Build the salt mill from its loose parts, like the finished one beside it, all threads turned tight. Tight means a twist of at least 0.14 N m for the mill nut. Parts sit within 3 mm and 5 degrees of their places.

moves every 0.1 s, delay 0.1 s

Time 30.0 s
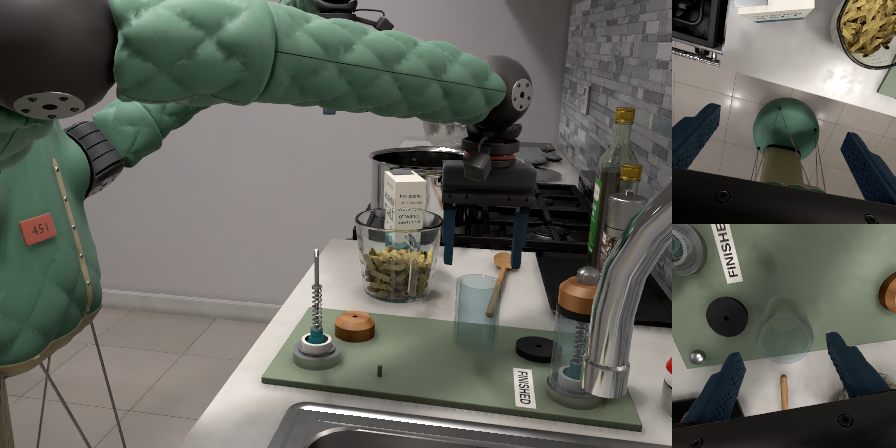C516 R548571444500600500401500516074e440500378 L500531534500600500484500401110e459496651

hold
hold
R498498498
hold
R499499499
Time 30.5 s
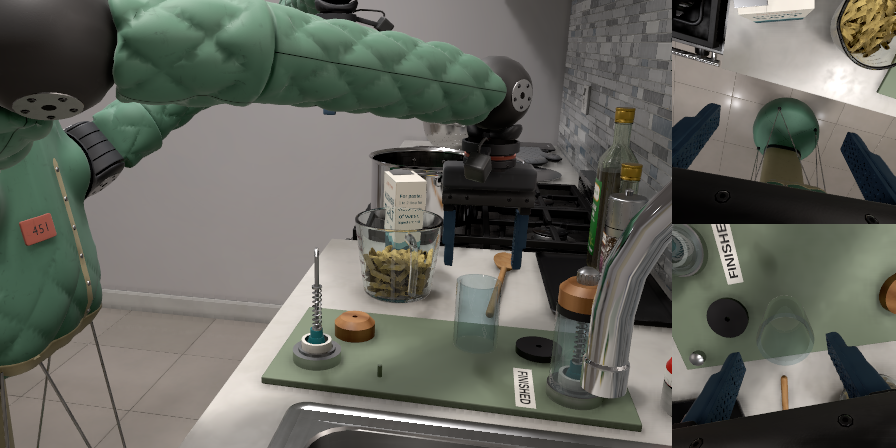C516 R548571444500600500401500516074e440501377 L500531534500600500484500401110e459496651

hold
R499500500
R498505500
R497513500
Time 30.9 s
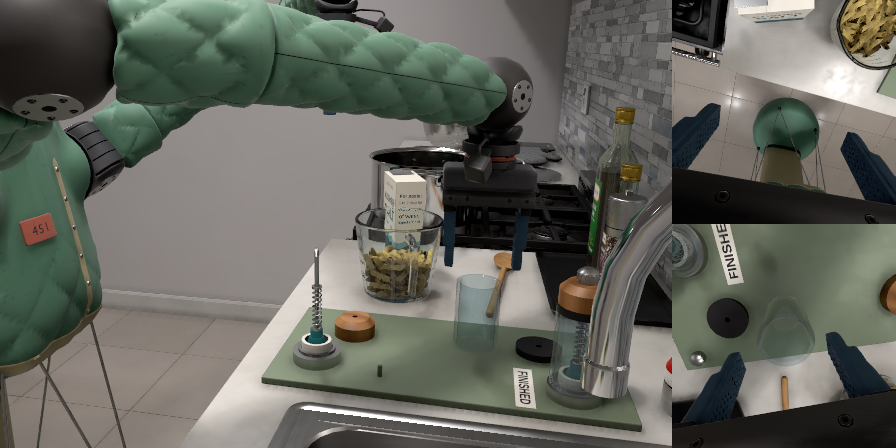C516 R548572444500600500401500516074e440501377 L500531534500600500484500401110e459496651

R498519499
R498521499
R498517500
R499511500
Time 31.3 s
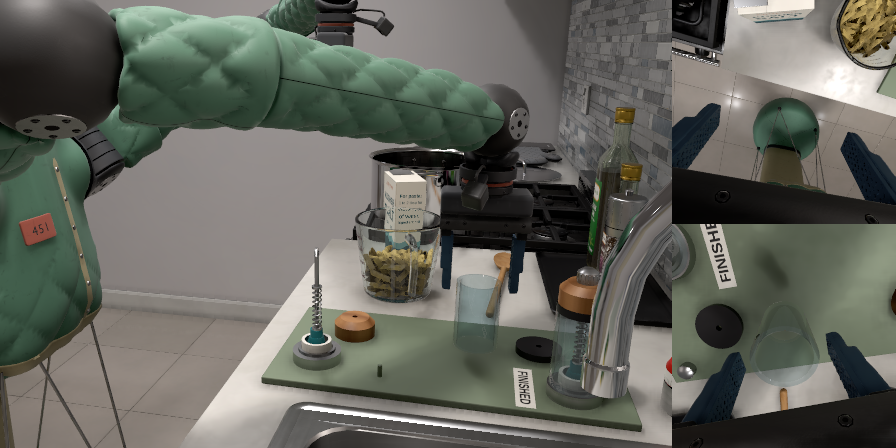C516 R548579444500600500401500516074e442504376 L500531533500600500484500401110e459496651

R499504500
R498500500
hold
hold
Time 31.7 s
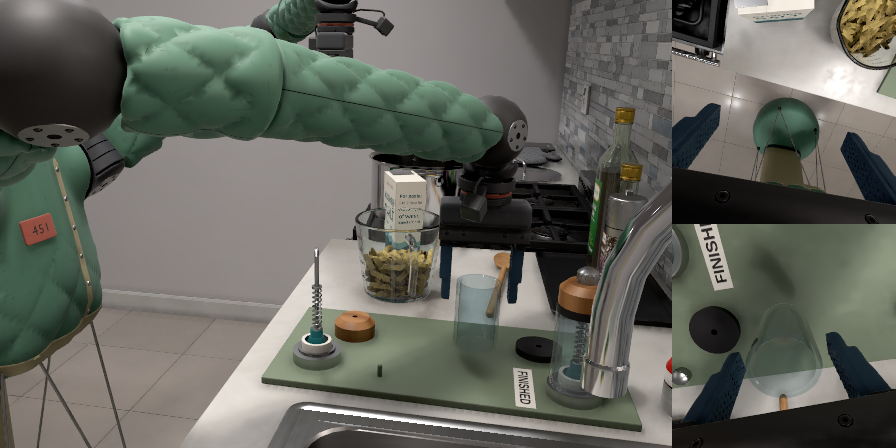C516 R548583444500600500401500516074e442506376 L500531534500600500484500401110e459496651

R499498499500500500476
hold
hold
hold
hold
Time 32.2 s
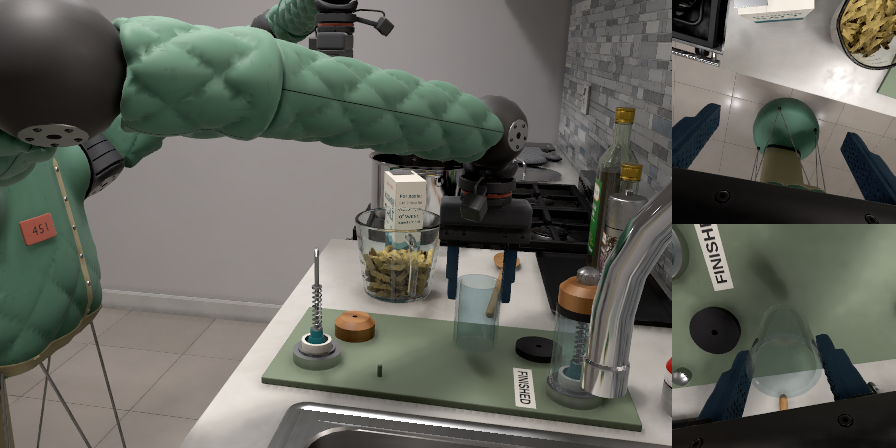C516 R548583444500600500401500516057e442506376 L500531533500600500484500401110e459496651

hold
R499498500
R499492500500500499490e505500506
R497484499e502496505
R489476497500500500500e496494500
R481471493e490493494
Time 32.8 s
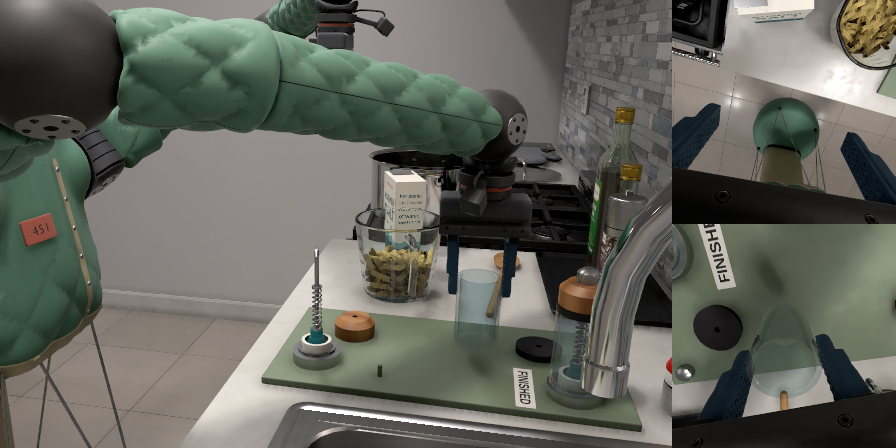C516 R547580444501600500401501516057e441504376 L500531533500600500484500401110e459496651

R473467490e483490489
R466467488
R462468487
R460470486
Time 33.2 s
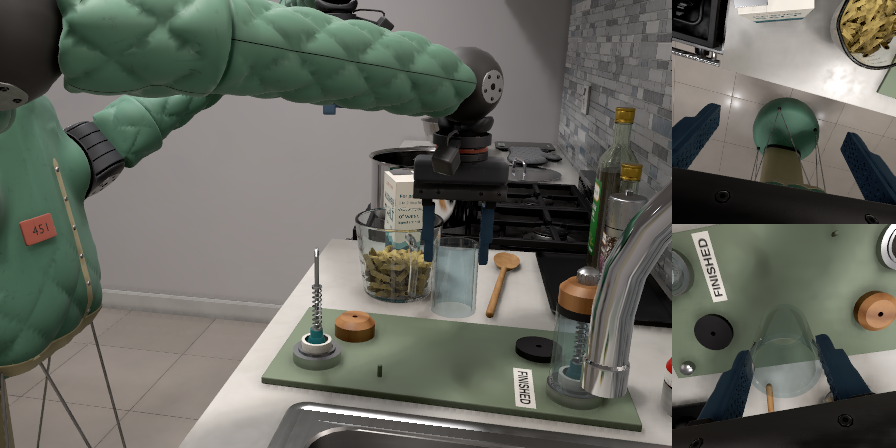C516 R537567440501600500401501516057e431498370 L500531533500600500484500401110e459496651

R460471486e473493482
R460472486e473493484
R460472486e472496484
R460473487e473498484
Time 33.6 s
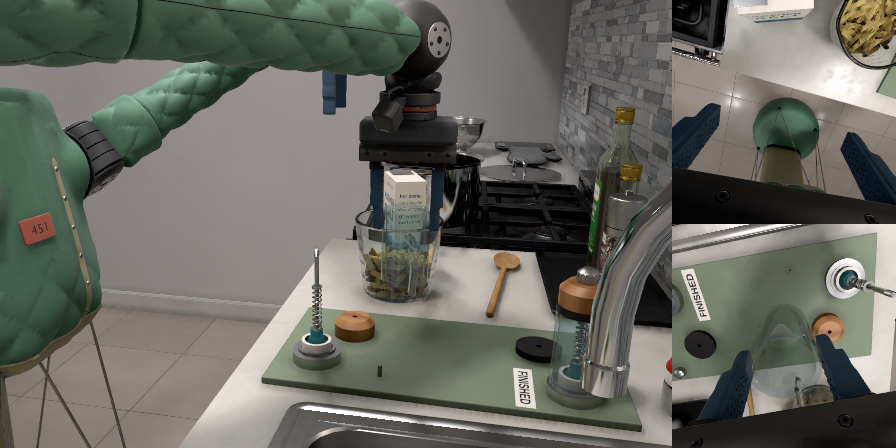C516 R520554434501600500401501516057e416493360 L500531533500600500484500401110e459496651

R466476489e478499487
R473480491e484499491
R480485494
R488489497
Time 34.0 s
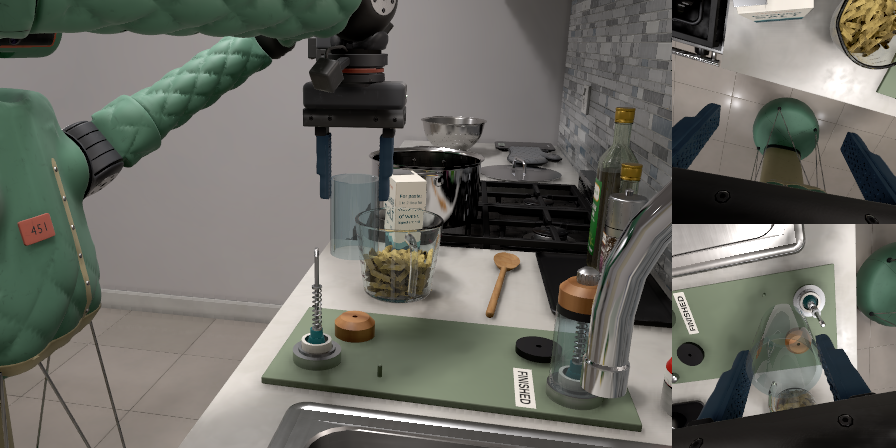C516 R505544428501600500401501516057e403492353 L500531533500600500484500401110e459497651

R494494499
R497497500
hold
hold
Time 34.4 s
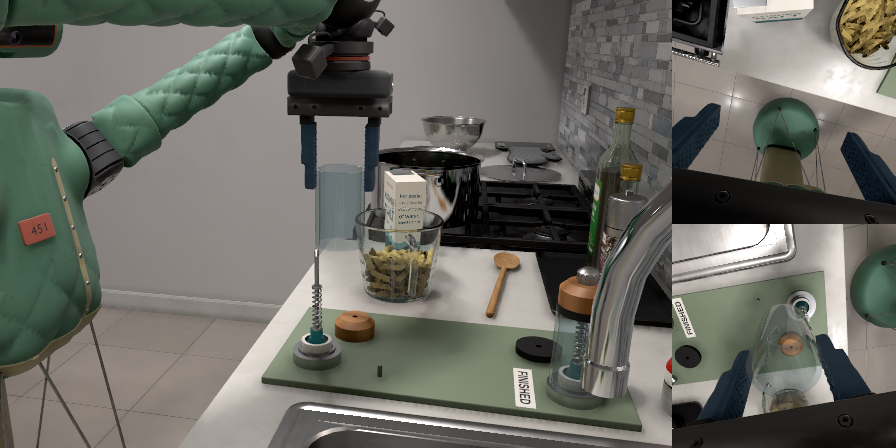C516 R502542427500600500401500516057e400492351 L500531533500600500484500401110e459497651

hold
R499498501
R499498502
R500498503
hold
R499498501
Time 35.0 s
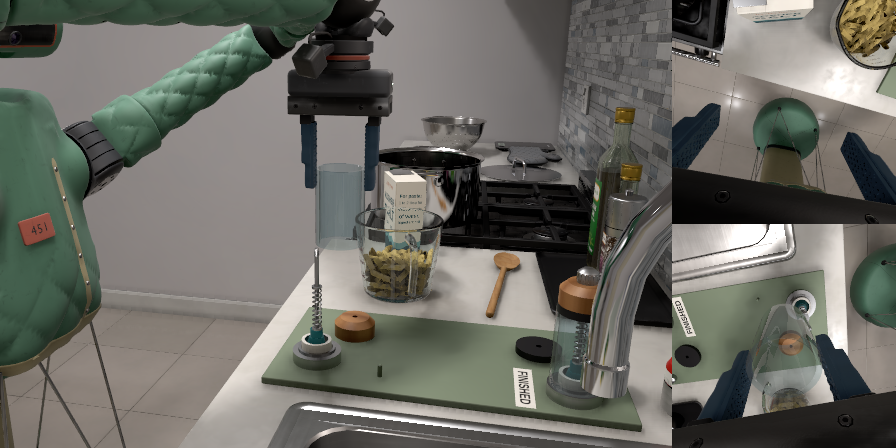C516 R502542428500600500401500516057e400492352 L500531533500600500484500401110e459497651

hold
hold
R492499505
R486502510
R483510513
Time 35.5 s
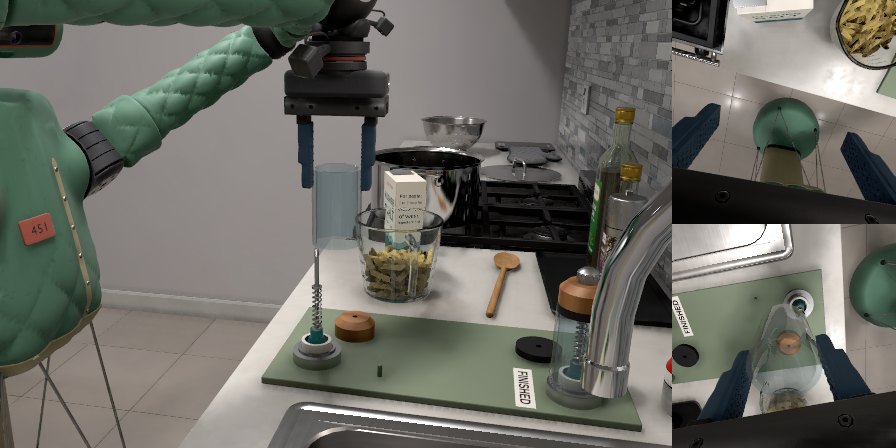C516 R500542429500600500401500516057e400492351 L500531533500600500484500401110e459496651

R483520513e503505499
R489532508e506508498
R496539503e510513497
R499543500e513516496
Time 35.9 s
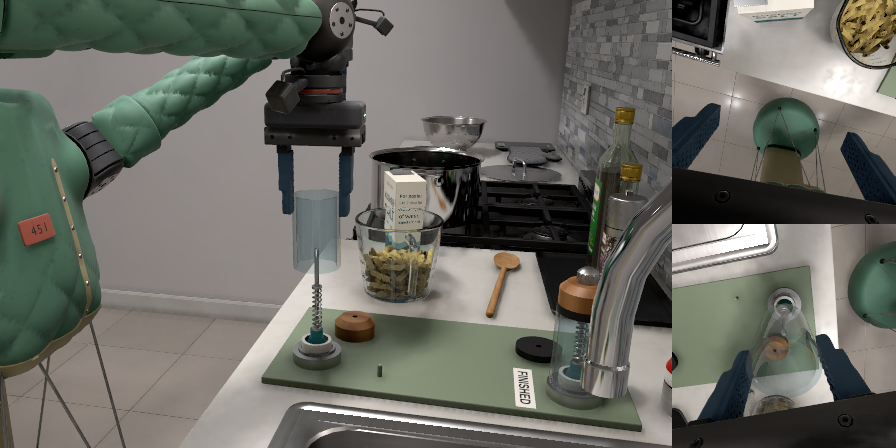C516 R495551433501600500401501516057e399494350 L500531533500600500484500401110e459497651

R499542500e513516497
R499537500e512514498
R498532501e512513499
R498522501e511510500
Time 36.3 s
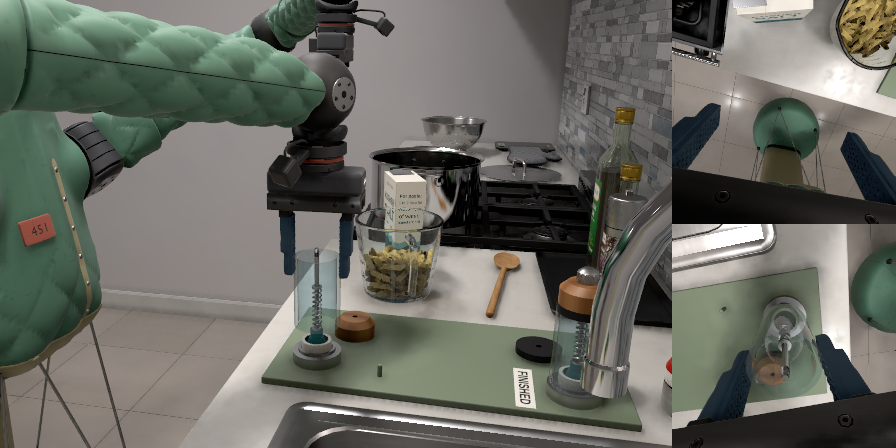C516 R495572433500600500401500516057e402500348 L500531533500600500484500401110e459497651

R499515501e509506501
R499509501
R499505501
R499502501
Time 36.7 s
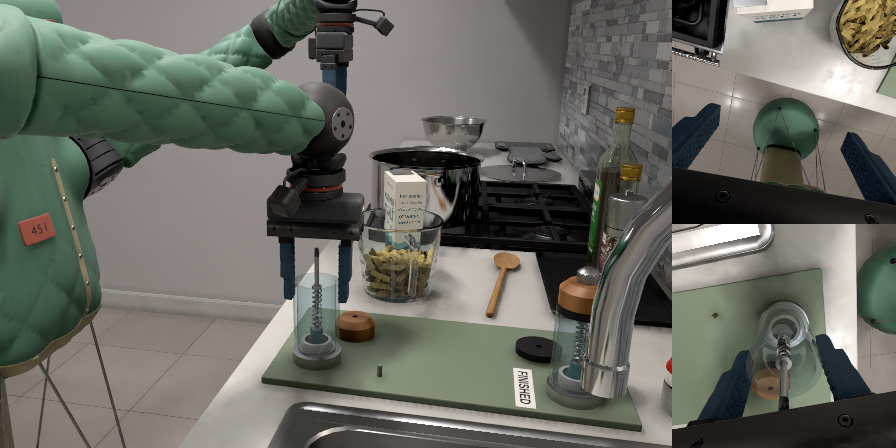C516 R495579433500600500401500516057e404503347 L500531533500600500484500401110e459497651

hold
hold
R499499500500500500517
hold
hold
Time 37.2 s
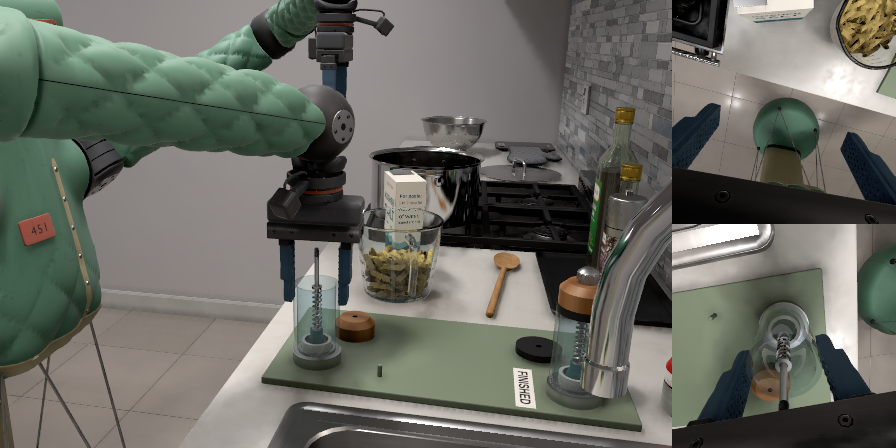C516 R495579433500600500401500516057e404503347 L500531533500600500484500401110e459497651

R499499501
R499498501
R499492501
R499485501
R499475501
